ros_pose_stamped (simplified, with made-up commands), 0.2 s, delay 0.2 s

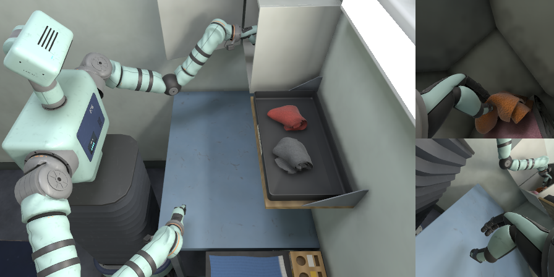R 340 -176 102, 4 20 -98, 18 96 21, 40, tips 13 13 104, 17 65 105, 4 66 105. L 677 389 458, 70 -7 -71, -70 -26 -66, 4, tips 9 -29 104, 17 -45 105, 3 -47 105. Base. Camera 468 -588 1072, -2 63 -77, 100 1 -2
right_pose: {position: {x: 0.3404, y: -0.1763, z: 0.1019}, orientation: {x: 0.093, y: 0.990, z: 0.104, w: 0.012}}
right_gripper: {position: 0.0401}
right_thumb: {thumb_x: 0.0128, thumb_y: 0.0128, thumb_z: 0.1043}
right_index: {index_x: 0.0175, index_y: 0.0652, index_z: 0.1052}
right_middle: {middle_x: 0.0037, middle_y: 0.0659, middle_z: 0.1052}
left_pose: {position: {x: 0.6770, y: 0.3888, z: 0.4582}, orientation: {x: -0.727, y: 0.572, z: -0.322, w: 0.204}}
left_gripper: {position: 0.0040}
left_thumb: {thumb_x: 0.0094, thumb_y: -0.0294, thumb_z: 0.1038}
left_index: {index_x: 0.0167, index_y: -0.0446, index_z: 0.1048}
left_middle: {middle_x: 0.0031, middle_y: -0.0474, middle_z: 0.1048}
base: {forward: 0.0000, left: 0.0000, turn_left: 0.000}

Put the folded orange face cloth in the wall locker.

right_pose: {position: {x: 0.3403, y: -0.1765, z: 0.1020}, orientation: {x: 0.093, y: 0.990, z: 0.104, w: 0.012}}
right_gripper: {position: 0.0400}
right_thumb: {thumb_x: 0.0127, thumb_y: 0.0129, thumb_z: 0.1043}
right_index: {index_x: 0.0176, index_y: 0.0654, index_z: 0.1049}
right_middle: {middle_x: 0.0039, middle_y: 0.0663, middle_z: 0.1051}
left_pose: {position: {x: 0.6739, y: 0.3792, z: 0.4510}, orientation: {x: -0.726, y: 0.572, z: -0.325, w: 0.200}}
left_gripper: {position: 0.0000}
left_thumb: {thumb_x: 0.0141, thumb_y: -0.0444, thumb_z: 0.0988}
left_index: {index_x: 0.0165, index_y: -0.0349, index_z: 0.1006}
left_middle: {middle_x: 0.0035, middle_y: -0.0416, middle_z: 0.1022}
